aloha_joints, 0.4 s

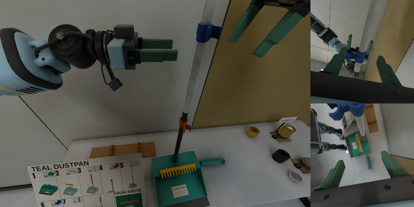R joints 153 43 -113 89 -37 92 -50, 405 -199 660, -1 36 -93, 99 11 3, 80. L joints 104 42 -76 113 -32 21 133, 403 -30 646, 3 -100 -1, 100 3 -1, 66. Torso joints 507. Base. Head 0 41. Camera 111 1 740, 75 0 -66, 0 -100 0
[1.810, 0.728, -1.334, 1.970, -0.561, 0.371, 2.325, 0.60, 2.668, 0.746, -1.964, 1.551, -0.654, 1.601, -0.878, 0.72, 0.507, 0.000, 0.000, 0.000, 0.002, 0.720]

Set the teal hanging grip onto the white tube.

[1.903, 0.612, -1.255, 1.779, -0.483, 0.537, 2.355, 0.60, 2.573, 0.925, -2.052, 1.809, -0.859, 1.407, -0.860, 0.72, 0.506, 0.000, 0.000, 0.000, 0.002, 0.720]
